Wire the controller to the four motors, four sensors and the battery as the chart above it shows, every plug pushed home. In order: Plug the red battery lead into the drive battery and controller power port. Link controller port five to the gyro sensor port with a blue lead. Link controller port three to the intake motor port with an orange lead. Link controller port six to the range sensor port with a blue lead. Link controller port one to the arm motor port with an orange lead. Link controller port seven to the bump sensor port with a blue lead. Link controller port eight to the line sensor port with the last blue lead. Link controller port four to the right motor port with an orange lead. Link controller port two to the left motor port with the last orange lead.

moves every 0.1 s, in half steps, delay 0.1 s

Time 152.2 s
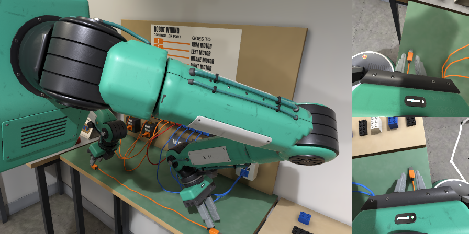C520 R532643401547581466441500419026e559550360 L420643481453581534560500580025e381559515

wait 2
R498498499
hold
R496498501 L497500501
hold
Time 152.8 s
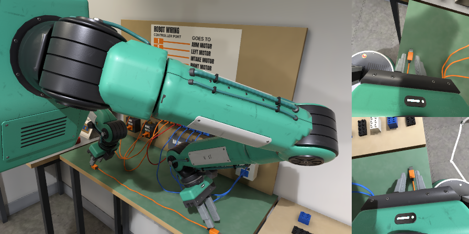C520 R532643401547581466441500419026e559550360 L420643481453581535559500580025e381559516

hold
R498498499
hold
R499502497 L498502499
R503514492501496503500 L493512502498502499500
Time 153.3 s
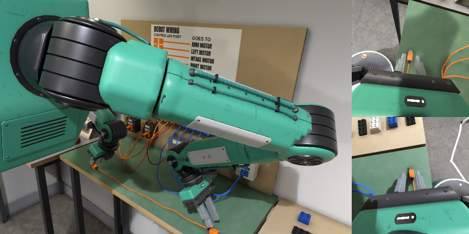C520 R532643401547581466441500419026e559550360 L420643481453581535559500581025e381559516

R503526491 L492524504
R500528494 L495528502
R499524497 L498524499
R498518499 L498518499
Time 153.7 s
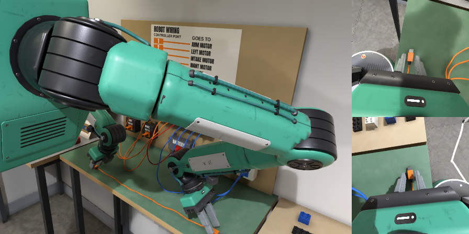C520 R532648400547582467442500418026e558553359 L419649481454582534560501580025e380562515

R498512499 L498512499
hold
hold
R498502499500500500474 L498504499499500497475
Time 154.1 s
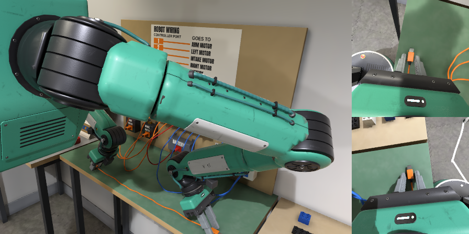C520 R532650400547582467443500418026e558553360 L419650481453582534560501580025e380562514

hold
hold
L497504501500500500500
hold
hold
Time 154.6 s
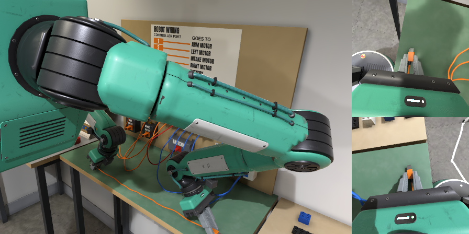C520 R532650400547582467442500418015e557554360 L419650481454582534560501580015e380562514

R499478502 L500482500
R498454506502498501500 L500458500500502500500
R491442514500488500500 L500444506500512500500
R487446519500478500500 L498446510500522500500
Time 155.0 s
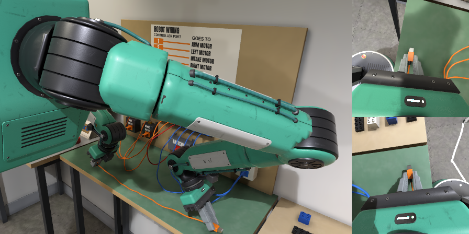C520 R532643402548582469445500416015e559550359 L420643482455582535563501578015e379558516

R484452526501472498500e504472525 L500450517502530501500
R485454529501468498500 L500454519502534501500
R483456534500464500500 L501456522502536501500
R478454539500464500500 L500454523500538500500
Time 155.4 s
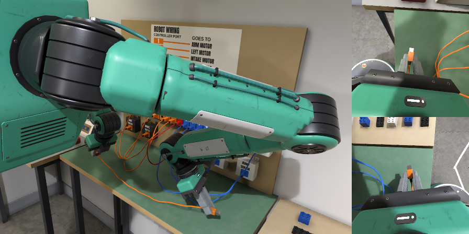C520 R529633408554582481466501406015e560544363 L420633486465582546580500561015e378550519

R465452549500466500500 L496452528500536500500
R454450562500466500500 L494450534500536500500
R447452570500466500500 L495454538502536501500
R444456571500466500500 L495458538502536501500
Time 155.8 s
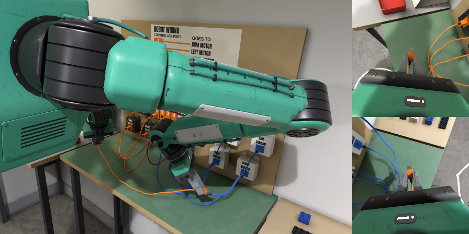C520 R520623421557582495491501400015e558540374 L420624493479582553593500537015e372538523

R441460574500466500500 L494460540500536500500
R439460576500466500500 L493460542500534500500
R436460577500470500500 L491460542500532500500
R434462578500472500500 L492462540500530500500
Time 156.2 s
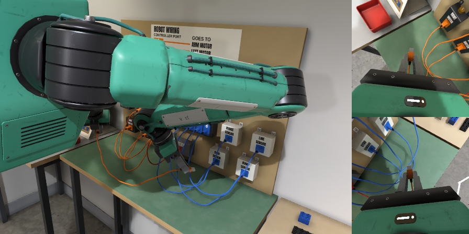C520 R508615437556582508514500401015e553536390 L419616502493582557599500513015e360527524

R433464580500472500500 L492464540502528501500
R434464578502472501500 L494464540502528501500e427470491
R435464579502470501500 L493464542500530500500e413484481
R437466579500468500500 L495466543500532500500e404492478
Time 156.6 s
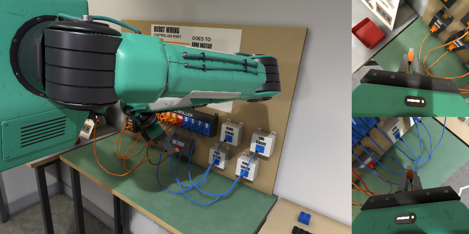C520 R494608454553582520535500406015e544532405 L418608511505582557600500491015e344520522

R440466583500468500500 L497468544500534500500e408496473
R444470584502468501500 L501470545502536501500e425490473
R450474586502470501500 L504474548502532501500e439486476
R455478590502472501500 L508478554500528500500e449492477
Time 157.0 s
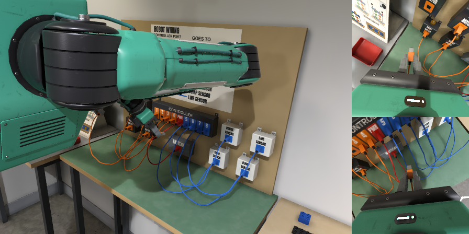C520 R483602473548582531555500416015e536527416 L418603521519582555594500467015e327518517

R464486595502472501500 L516486561500528500500e460506481
R472494601502470501500 L522492568500530500500
R483500600500468500500 L527498567500532500500
R491506595500468500500 L531502567500534500500
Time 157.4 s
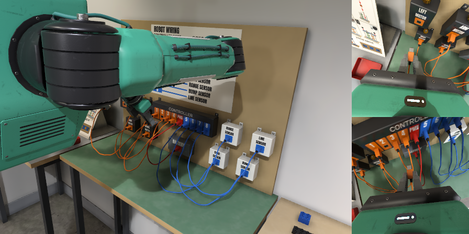C520 R477600494540582540571500430015e528525423 L423601535530582549585500448015e321518514

R504510582502476501500 L532508558502524501500
R514512569502488501500 L532510554502514501500
R518514549 L528512540
R519514530502498501500 L522510527
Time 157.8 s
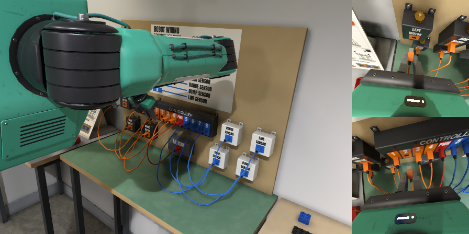C520 R479603510535582545579500438015e525526426 L429604547536582545578500437015e326518516

R512508513 L510506512
L504500501
hold
hold
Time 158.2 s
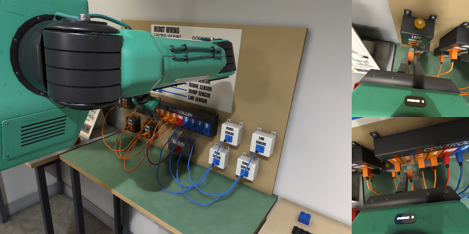C520 R480604512535582546579500439015e525527426 L431605549536582545578500438015e328518517

hold
hold
R504498495 L501496496
L502496494
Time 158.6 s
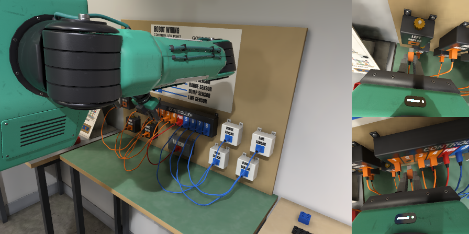C520 R480604512535582545579500439015e525527426 L431605549536582545578500438015e328518517

hold
R501498496
hold
hold
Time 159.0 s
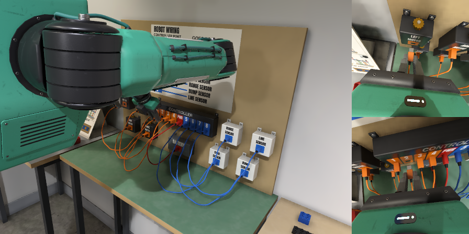C520 R481604512535582546579500439015e525527426 L431605549536582545578500438015e328518517

hold
L502494494
L504492495
L507492498
L507496505
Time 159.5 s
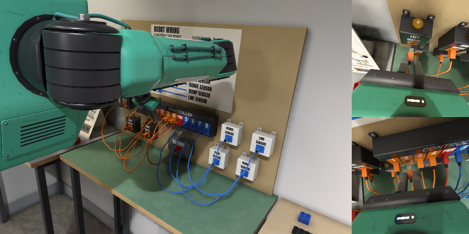C520 R481604511535582546579500439015e525527426 L432604549536582545578500438015e328518517

L506498506e517492506
L506498506e517492506
L508496507e515500505
L507496505e513502505
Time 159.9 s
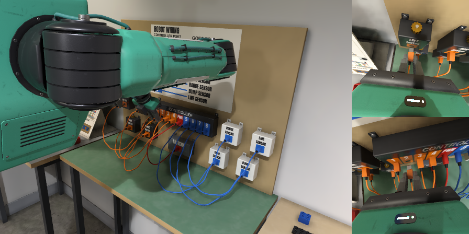C520 R481604512535582546579500439015e525527426 L433604550536582545578500438015e331517518

L507496505
L506496506
L508496507
L510496508501500498500
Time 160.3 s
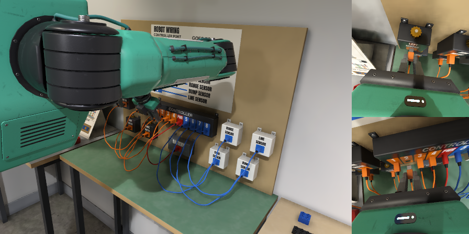C520 R481604511535582546579500439015e525527426 L434604552535582545578500438015e332517519

L509496510
L509496510
L512496513
L514496516
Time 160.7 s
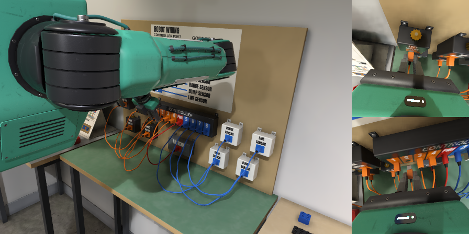C520 R480604511535582546579500439015e525527426 L435604553535583544578500438015e333517519

L514496514
L501498498500500500500
L501498498503500499500
hold
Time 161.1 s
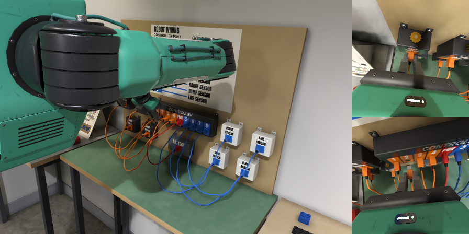C520 R481604511535582546579500439015e525527426 L435604554535583544578500438015e333517519

hold
hold
hold
L504496499501500498514
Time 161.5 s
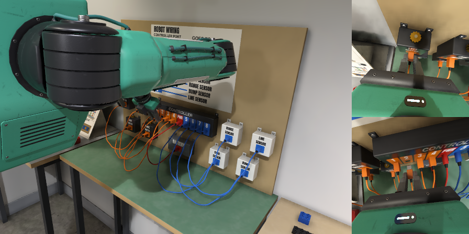C520 R481604511535582546579500439015e525527426 L435604554535582544578500438015e333517519

R500496500 L503496499501500498507
R501494503 L501498496
R503494503
R505496504
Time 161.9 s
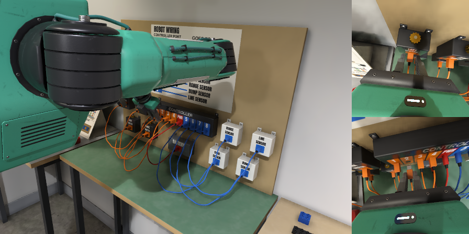C520 R481604512535582545579500439015e525527426 L436604554536582544578499438029e333517519

R506498506
R506498506
R506498506
R507498505
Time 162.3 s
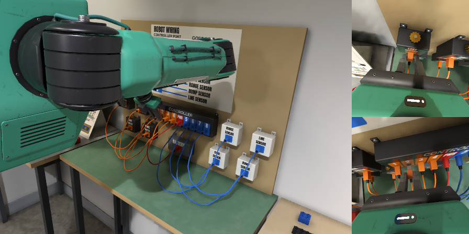C520 R482604514535582545579500439015e525527426 L436604554536582544578499438022e333517519

R507498505 L498494493
R509496505 L495490490
R508496507 L493490489
R509496510 L495492492
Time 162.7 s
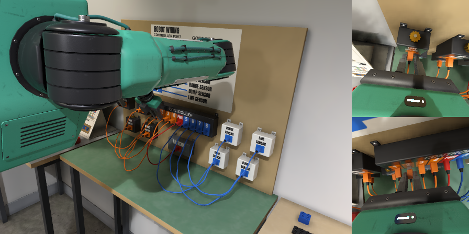C520 R483604515535582545579500439015e525527426 L435603553536582545578499438022e332517518

R509496510 L495492492
R511496510 L495490492
R512496513 L495492490
R514496516 L497492490
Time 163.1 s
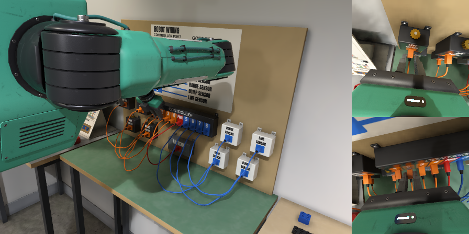C520 R484604516534583545579500439015e524527426 L434602551536582545578499438022e330517518

R512496513 L497492490
R515496516 L496492492
R503498499503500499500 L503502503
hold
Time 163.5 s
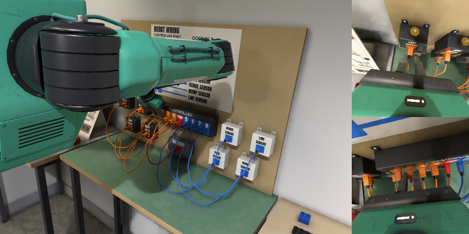C520 R484604517534583544579500439015e524527427 L433600549536582545578499438022e329516517

hold
hold
hold
R502498501
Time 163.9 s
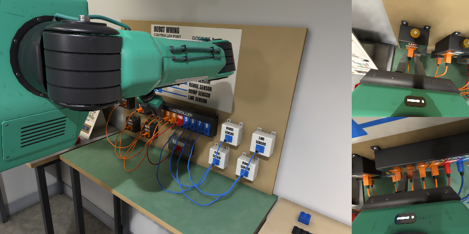C520 R484604517535583545579500439015e524527427 L433601551536582544578499438022e329516518

R501498498500500500500
hold
hold
hold
hold
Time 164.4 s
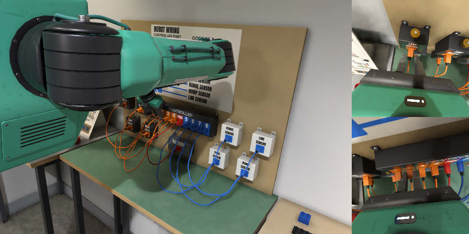C520 R484604517535583544579500439015e524527427 L433601551536582544578499438022e329516518

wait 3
R499498496500500500514
R499498496500500500507
hold
hold
